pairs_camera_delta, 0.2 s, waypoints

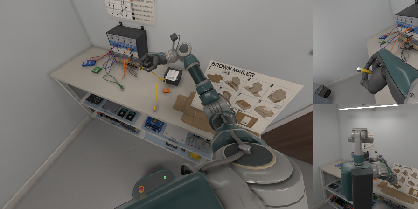R -76 -176 558, -68 73 -2, -67 -61 42, 1, tips 17 34 107, 19 55 108, 6 45 63, -10 43 56, -22 41 51. Base. Camera 632, 0 -57 -82

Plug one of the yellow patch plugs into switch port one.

position x=+9 y=-73 z=-71 rotation rx=-2.3 ry=+2.8 rz=+9.7 grip=-1 thumb thumb_x=+2 thumb_y=+10 thumb_z=-5 index index_x=+3 index_y=-9 index_z=-5 middle middle_x=+0 middle_y=+0 middle_z=+0 ring ring_x=+0 ring_y=+0 ring_z=+0 little little_x=+1 little_y=-1 little_z=+0 | base forward=+0 left=+0 turn_left=+0.0
